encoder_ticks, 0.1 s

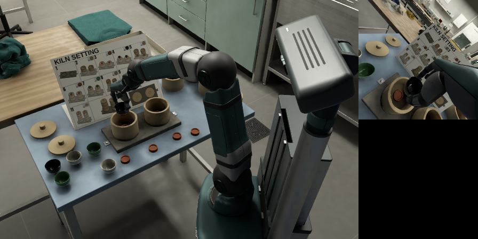R joints 41 9 112 22 0, 468 -333 157, 0 0 -100, 75 -66 0, 33, tips 15 14 124, 15 79 125, 7 44 63. Torso joints 475. Base. Camera 156 680 1006, 7 -75 -66, -100 -9 0
2513,2153,3322,2297,2050,33,15,14,124,15,79,125,7,44,63,475,0,0,2048

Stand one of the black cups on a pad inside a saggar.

2515,2155,3328,2288,2048,18,15,28,122,16,65,123,7,44,63,475,0,0,2048
